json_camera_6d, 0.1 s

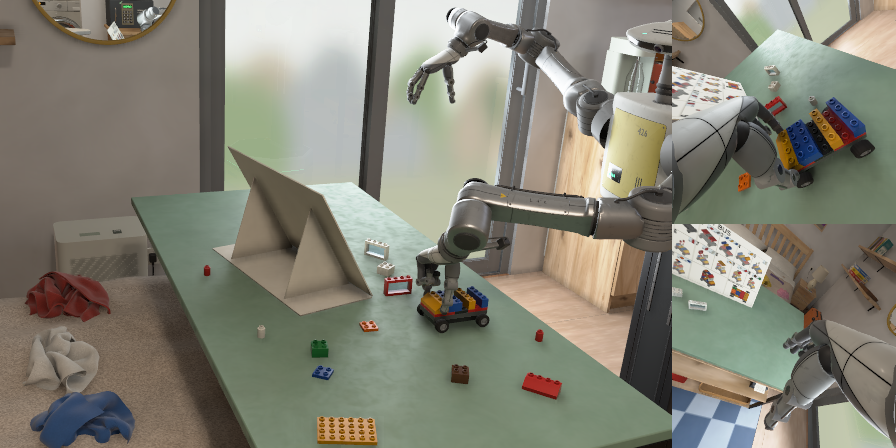R 282 -361 2233, -5 94 34, -97 3 -23, 104, tips 9 -10 133, 25 112 135, 6 113 135, -11 113 131. L 211 158 1616, -6 94 35, 38 34 -86, 41, tips 12 -12 134, 16 -90 136, 7 -48 68, -11 -46 60. Base. Camera 749, 6 -94 -34
{"right": {"position": [0.282, -0.361, 2.233], "rotation": [0.224, 0.348, -0.910, -0.973, 0.028, -0.229], "gripper": 0.104, "thumb": [0.009, -0.010, 0.133], "index": [0.025, 0.112, 0.135], "middle": [0.006, 0.113, 0.135], "ring": [-0.011, 0.113, 0.131]}, "left": {"position": [0.211, 0.158, 1.616], "rotation": [0.921, -0.080, 0.382, 0.385, 0.344, -0.856], "gripper": 0.041, "thumb": [0.012, -0.012, 0.134], "index": [0.016, -0.090, 0.136], "middle": [0.007, -0.048, 0.068], "ring": [-0.011, -0.046, 0.060]}, "base": [0.000, 0.000, 0.000]}

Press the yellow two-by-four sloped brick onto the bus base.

{"right": {"position": [0.282, -0.361, 2.233], "rotation": [0.224, 0.349, -0.910, -0.973, 0.028, -0.229], "gripper": 0.104, "thumb": [0.009, -0.010, 0.133], "index": [0.025, 0.112, 0.135], "middle": [0.007, 0.113, 0.135], "ring": [-0.011, 0.113, 0.131]}, "left": {"position": [0.211, 0.156, 1.615], "rotation": [0.921, -0.080, 0.382, 0.385, 0.344, -0.857], "gripper": 0.043, "thumb": [0.012, -0.009, 0.134], "index": [0.016, -0.092, 0.136], "middle": [0.007, -0.048, 0.068], "ring": [-0.011, -0.046, 0.060]}, "base": [0.000, 0.000, 0.000]}
